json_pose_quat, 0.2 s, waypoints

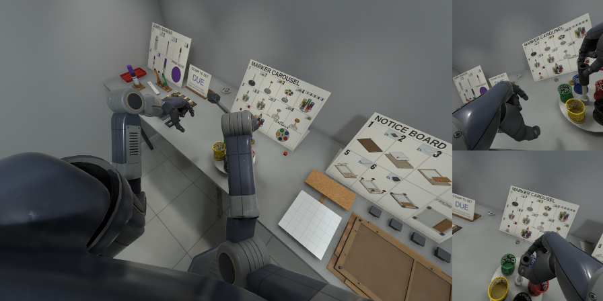R 524 168 218, 19 39 -90, 94 -34 5, 9, tips 15 31 124, 15 65 125, 7 45 63, -10 43 56, -22 42 51. L 480 351 226, 17 -21 -96, -99 0 -17, 42, tips 15 -8 125, 15 -85 126, 7 -44 74, -10 -40 66, -21 -39 59. Base. Camera 101 31 680, 55 23 -81, 39 -92 0
{"right": {"position": [0.524, 0.168, 0.218], "rotation": [0.105, -0.796, -0.563, -0.193], "gripper": 0.009, "thumb": [0.015, 0.031, 0.124], "index": [0.015, 0.065, 0.125], "middle": [0.007, 0.045, 0.063], "ring": [-0.010, 0.043, 0.056], "little": [-0.022, 0.042, 0.051]}, "left": {"position": [0.480, 0.351, 0.226], "rotation": [0.015, 0.694, -0.707, 0.135], "gripper": 0.042, "thumb": [0.015, -0.008, 0.125], "index": [0.015, -0.085, 0.126], "middle": [0.007, -0.044, 0.074], "ring": [-0.010, -0.040, 0.066], "little": [-0.021, -0.039, 0.059]}, "base": [0.000, 0.000, 0.000]}

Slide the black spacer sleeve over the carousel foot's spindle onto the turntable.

{"right": {"position": [0.523, 0.168, 0.200], "rotation": [0.104, -0.796, -0.563, -0.195], "gripper": 0.000, "thumb": [0.016, 0.043, 0.120], "index": [0.017, 0.052, 0.121], "ring": [-0.010, 0.044, 0.056], "little": [-0.021, 0.042, 0.051]}, "left": {"gripper": 0.041, "ring": [-0.010, -0.040, 0.065]}}
